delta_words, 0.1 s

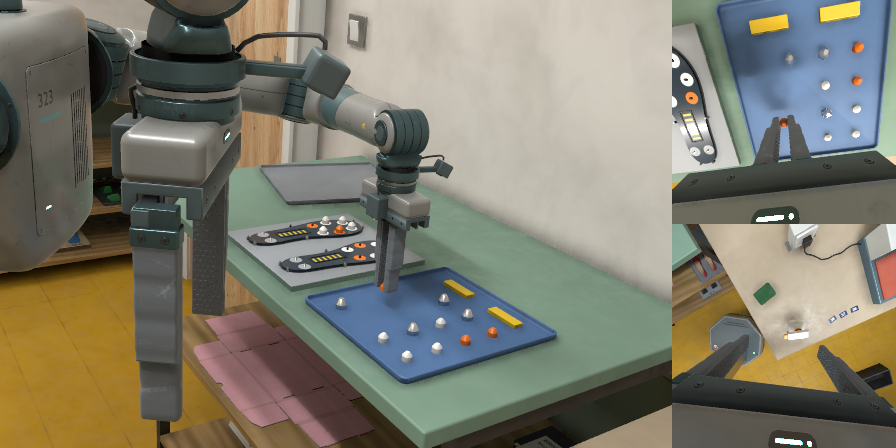R -85 275 469, 0 100 0, -5 0 -100, 128. L 123 539 1161, 0 100 0, 53 0 -85, 15. Base. Camera 595, 2 36 93, 100 -7 0

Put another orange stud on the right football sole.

R left 1 up 1 away 1 tipaway 0 L left 25 up 7 away 62 tipaway 0 close 15 B500500500
